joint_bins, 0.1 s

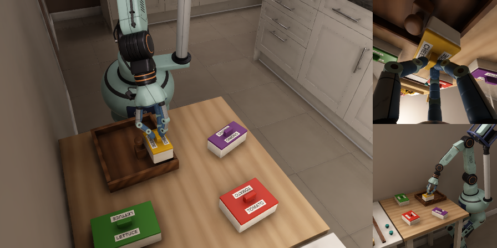R joints 4 -7 130 24 21 -123, 412 3 119, 44 10 -89, -15 99 4, 7, tips 0 -22 146, 6 2 147, -5 3 146. Torso joints 147. Base. Camera 1048 -93 744, -71 20 -68, 27 96 0

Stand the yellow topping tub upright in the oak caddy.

128 129 129 130 127 126 22 128 128 128 128 128 128 128 128 128 128 128 128 128
